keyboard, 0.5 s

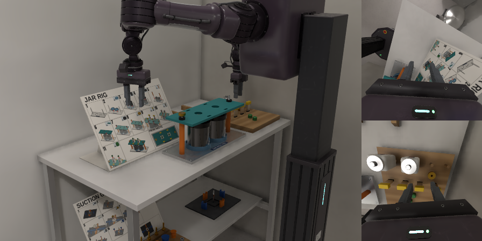R 298 554 1989, 1 100 -1, 51 0 86, 46. L -165 410 1363, 0 100 1, -94 0 35, 42. Base. Camera 653, 0 33 94, 100 0 0

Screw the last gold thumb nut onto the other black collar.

R> d18 f44 w30 q4
